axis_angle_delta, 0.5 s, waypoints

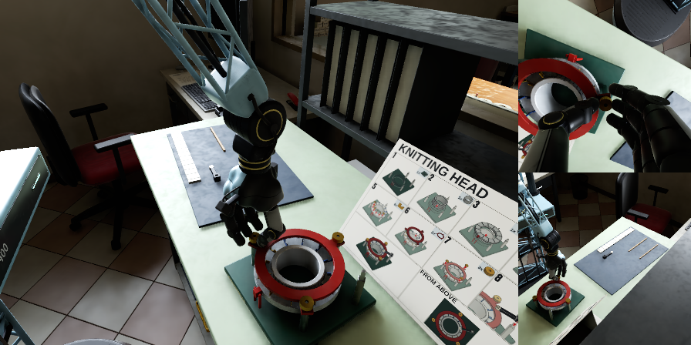R 608 -31 123, 0 1 -100, -56 83 1, 20, tips 0 -21 176, 30 15 177, 0 22 179, -30 15 178. Base. Camera 476 -516 632, 23 79 -57, 96 -28 0

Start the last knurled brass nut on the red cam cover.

position: -0.2 0.0 0.0; rotation: 0.00 0.00 -1.00 62.0; gripper: 0.4; thumb: 0.0 0.7 -0.2; index: 0.0 -0.1 -0.1; middle: 0.0 -1.0 -0.3; ring: 0.0 -0.2 -0.1
base: 0.0 0.0 0.1
